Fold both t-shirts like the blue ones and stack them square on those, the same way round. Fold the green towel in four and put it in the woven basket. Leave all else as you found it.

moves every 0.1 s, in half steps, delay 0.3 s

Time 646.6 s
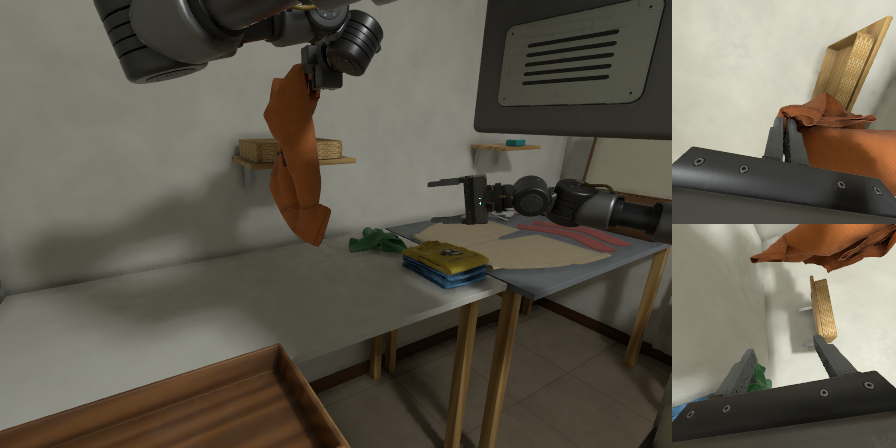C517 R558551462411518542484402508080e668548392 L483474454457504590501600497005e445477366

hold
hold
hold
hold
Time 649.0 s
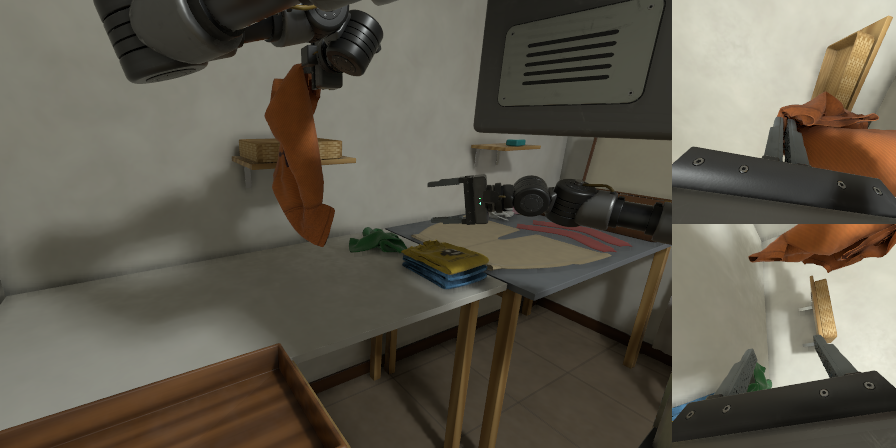C517 R558551462411518542484402508080e668548392 L483474454457504590501600497005e445477366

hold
hold
hold
hold
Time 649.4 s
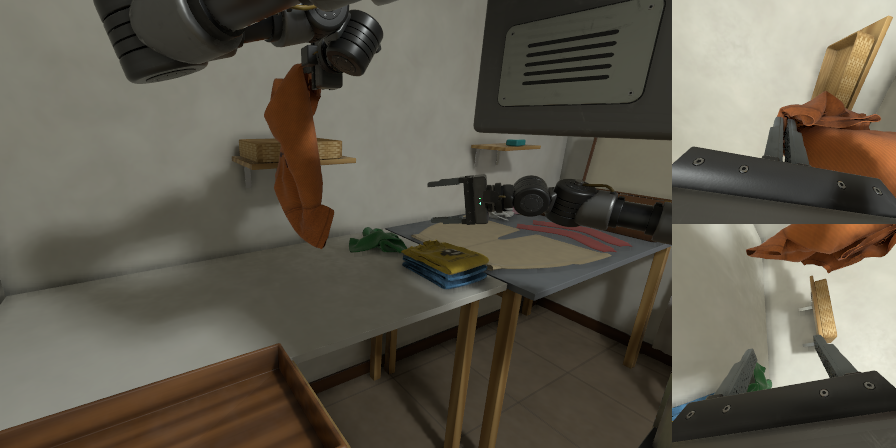C517 R558551462411518542484402508080e668548392 L483474454457504590501600497005e445477366

hold
hold
hold
hold
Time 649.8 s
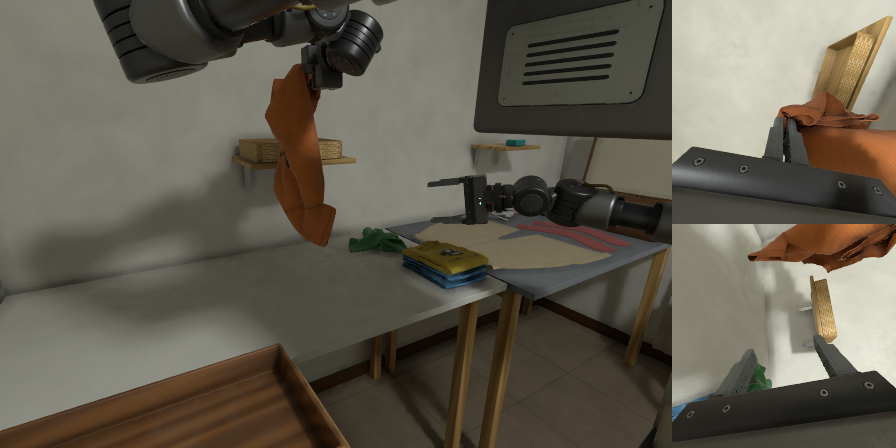C517 R558551462411518542484402508080e668548392 L483474454457504590501600497005e445477366

R500500502494498501500 L505508510494506501500
R498500504486496501500 L508518519488512499500
R497500506478494504500 L508526525484516499500
R495500506472494504500 L510530525482518498500e500530482
R495500506468492505500 L512528525482520498500e504554480
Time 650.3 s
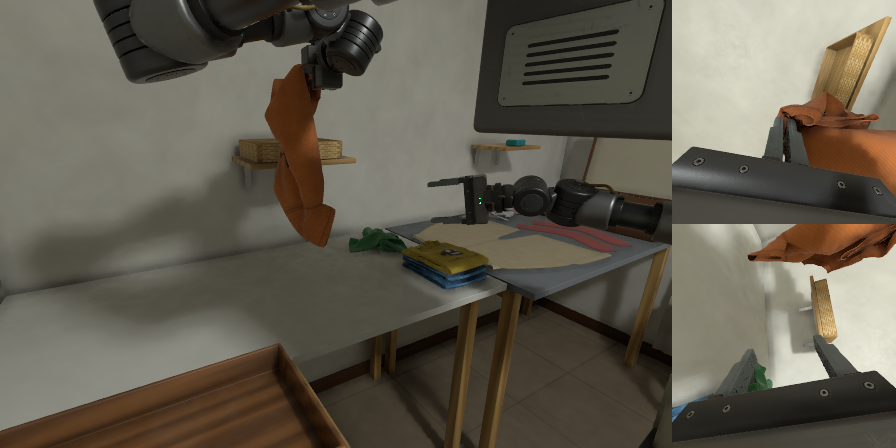C517 R558551462411519541484402511080e669548395 L483475455459506591501600494005e444476366

R495500506468492505500 L512530521482522498500e505540484
R495498506468492507500 L516516519486524499500
R497500506468492507497 L516520519484524497500
R497500506468492505500 L518520519486526497500
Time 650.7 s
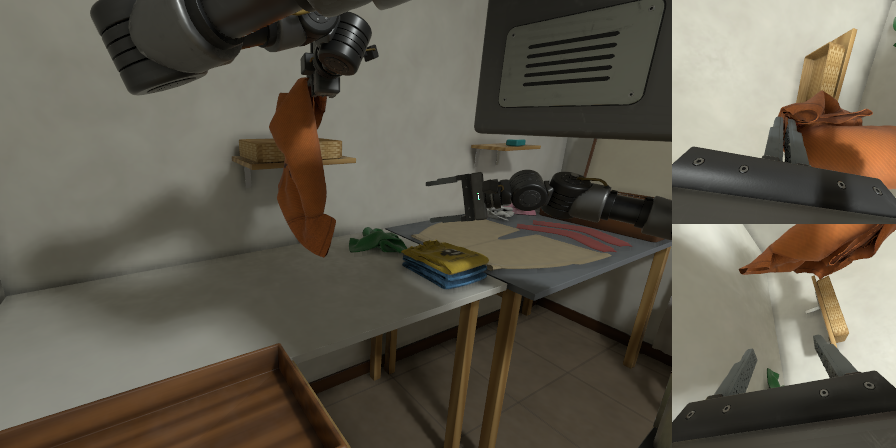C517 R557551463408523533486405529080e670547405 L485481461471518594502598481005e445482364

R495500508468490505496 L519520516486528497500
R495500508470490505500 L517518513488526497500
R495500506470492505500 L515510511490526497500
R495500506468492505500 L519506508492528495500
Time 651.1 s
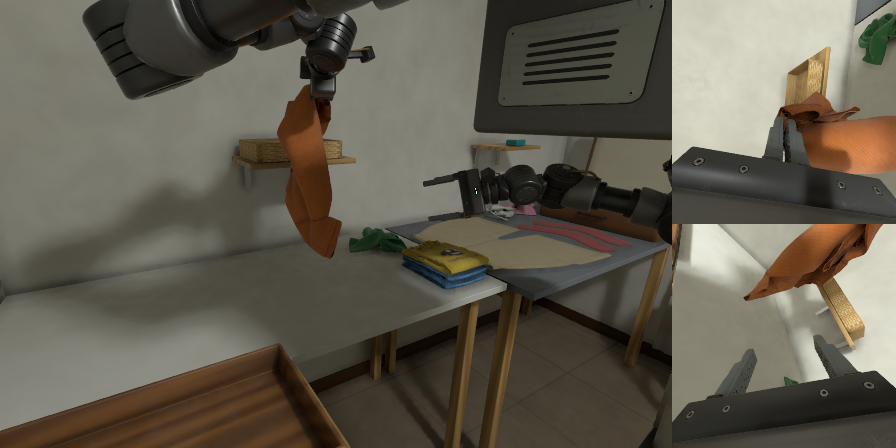C517 R556551465406525522488414549076e671545415 L489486465488529595499596471005e443481361

R495498506468492505500 L521504506494530495500
R495498508468492505500 L518502502496530496500
R495500506470492505500 L514498501496528496500
R495500506470492507500 L514494497498528496500
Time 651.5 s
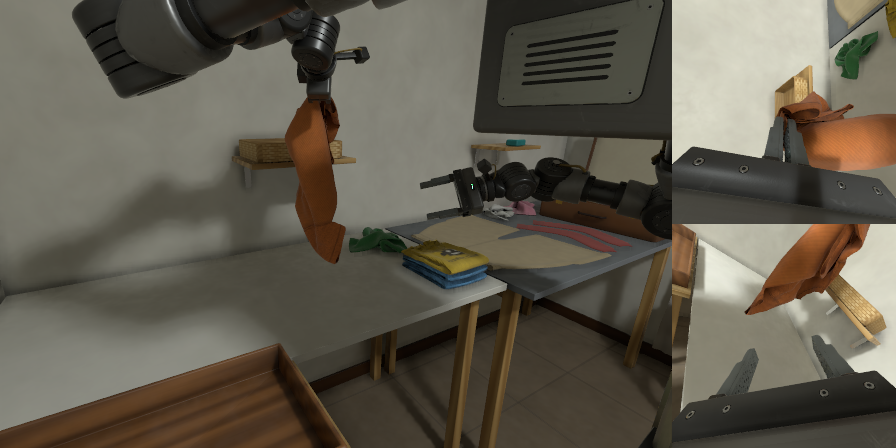C517 R554552466404526511488426566076e671543423 L492488467507536593496593465005e442481359

R495500506470492505500 L516490495499530494500
R497498508468492505500 L515488493501530494500
R497500506468492505497 L511486491504528496500
R495500506468492507500 L509484489506526496500
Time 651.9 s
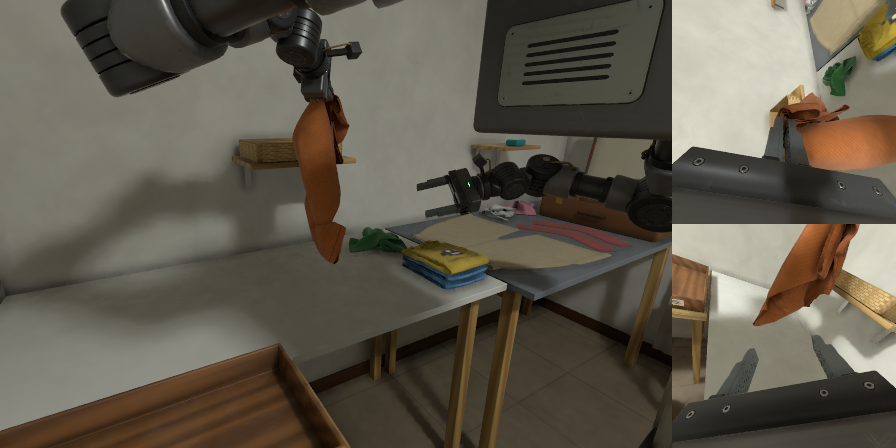C517 R553551468403523501487441580076e669542429 L496488467526537589491593464005e441480357

R495500506470492507500 L509482487506526496500
R495500506470492505500 L507480485508526495500
R495500506470492505500 L505476484510526495500
R495500506468492505500 L504472482512528495500
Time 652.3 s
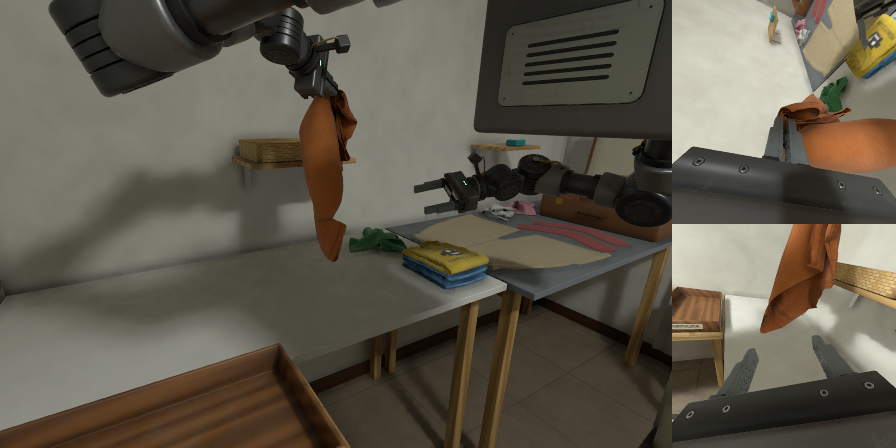C517 R552551469402518490484460590073e665541434 L498485465545533583488594469005e441481354

R495498508468492505500 L502468476514530495500
R495500508468490505497 L500468474514528495500
R495500506470492507500 L498470474514526495500
R496500504476494504500 L498478482510518495500
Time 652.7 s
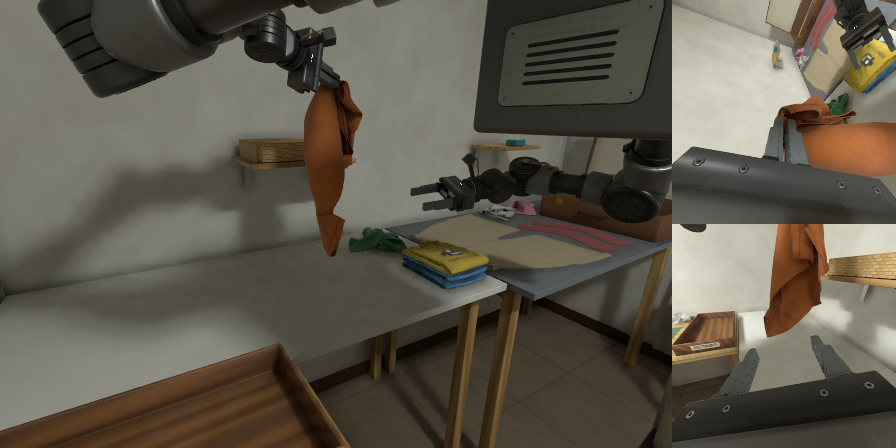C517 R551552471402512482480480596073e661540439 L499480462561526575486596478005e440480352

R498500502484496503500 L497486488506510497500
R498498502492498501500
R500500500 L500498498502502500500
R500500500500500500500 L502500500
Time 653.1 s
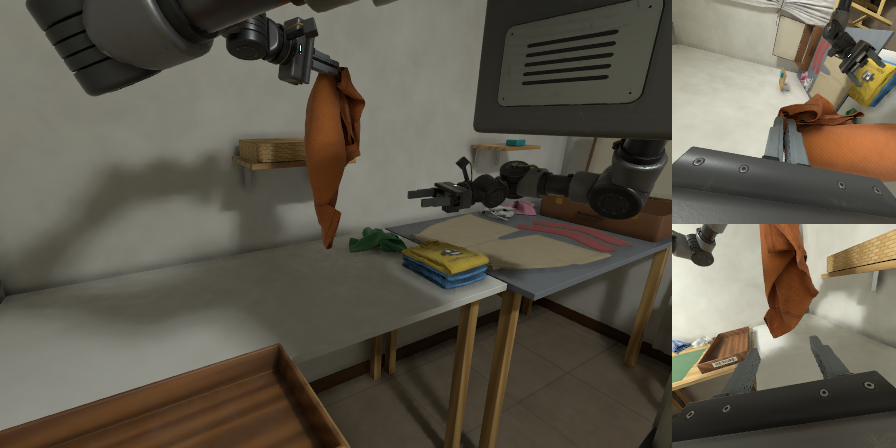C517 R550551472403505475475498597070e658539442 L499474457573518566487598487005e439480351

hold
R500500500
hold
hold
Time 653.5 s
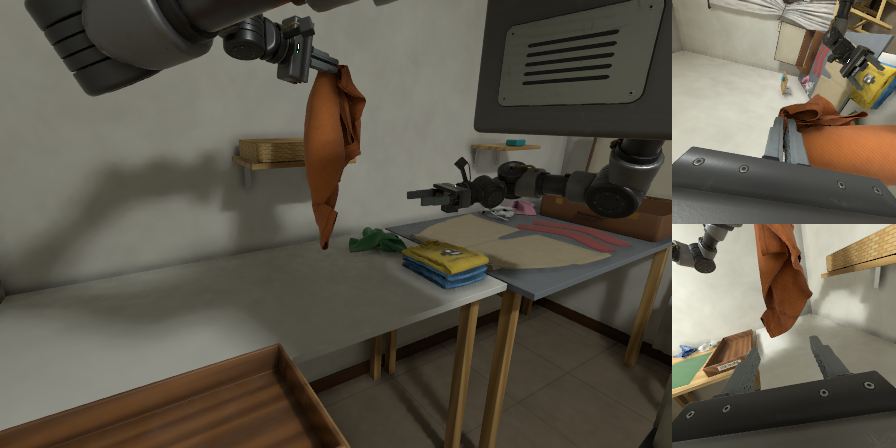C517 R550551472403503474474500597070e657539443 L499474457574517565487599489005e439480350

hold
hold
hold
hold
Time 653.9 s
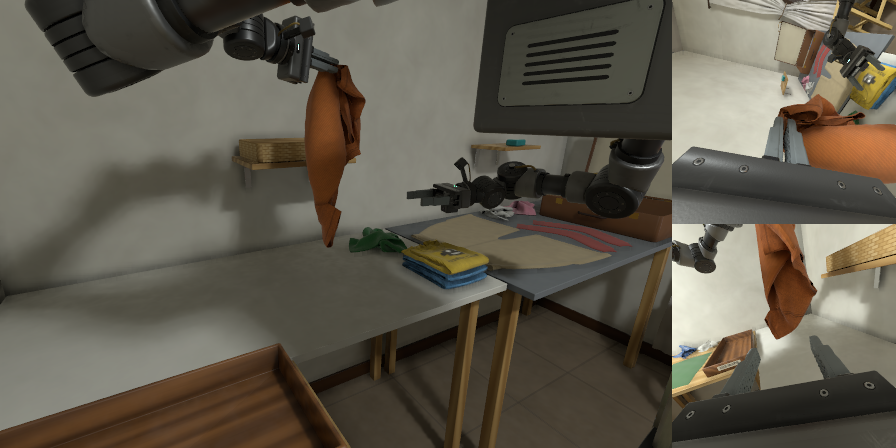C517 R550551472403503474474500597070e657539443 L499474457574517566487598489005e439480350

hold
hold
hold
hold
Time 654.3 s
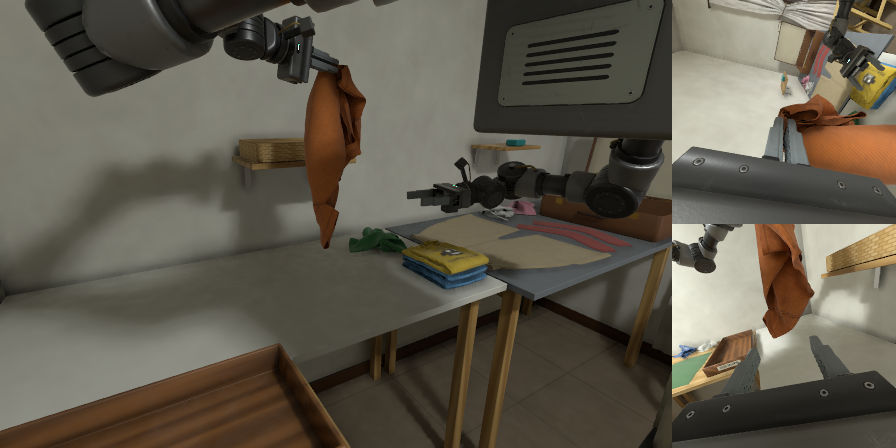C517 R550551472403503474474500597070e657539443 L499474457573517566487598488005e439480350

hold
hold
hold
hold
